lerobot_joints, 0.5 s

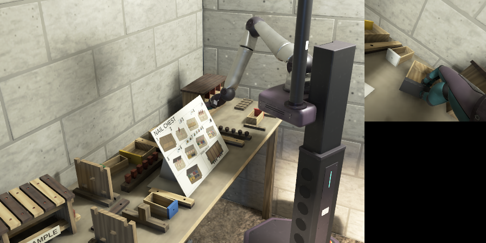R joints 7 72 32 110 -8 -39 -30, 495 257 54, 13 24 -96, 82 52 24, 5, tips 14 35 124, 24 55 126, 6 56 125, -9 41 57, -21 41 52. Torso joints 823. Base. Camera -1007 1295 930, 76 -49 -43, -55 -83 -3
{"j1.pos": 7.4, "j2.pos": 71.9, "j3.pos": 32.2, "j4.pos": 110.5, "j5.pos": -8.2, "j6.pos": -38.7, "j7.pos": -29.7, "grip.pos": 5, "thumb_x.pos": 14.4, "thumb_y.pos": 35.2, "thumb_z.pos": 124.1, "index_x.pos": 24.4, "index_y.pos": 54.5, "index_z.pos": 126.1, "middle_x.pos": 5.9, "middle_y.pos": 55.9, "middle_z.pos": 125.3, "ring_x.pos": -9.4, "ring_y.pos": 40.8, "ring_z.pos": 57.5, "little_x.pos": -21.3, "little_y.pos": 41.0, "little_z.pos": 52.1, "t1.pos": 822.8, "forward.pos": 0.0, "left.pos": 0.0, "turn_left.pos": 0.0}

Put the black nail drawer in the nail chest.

{"j1.pos": 20.7, "j2.pos": 77.5, "j3.pos": 26.1, "j4.pos": 132.9, "j5.pos": -32.5, "j6.pos": -74.8, "j7.pos": -33.6, "grip.pos": 0, "thumb_x.pos": 18.4, "thumb_y.pos": 55.2, "thumb_z.pos": 116.1, "index_x.pos": 21.5, "index_y.pos": 43.1, "index_z.pos": 121.7, "middle_x.pos": 5.5, "middle_y.pos": 47.7, "middle_z.pos": 121.0, "ring_x.pos": -10.0, "ring_y.pos": 42.3, "ring_z.pos": 55.9, "little_x.pos": -21.4, "little_y.pos": 41.7, "little_z.pos": 50.9, "t1.pos": 823.2, "forward.pos": 0.0, "left.pos": -0.1, "turn_left.pos": 0.0}
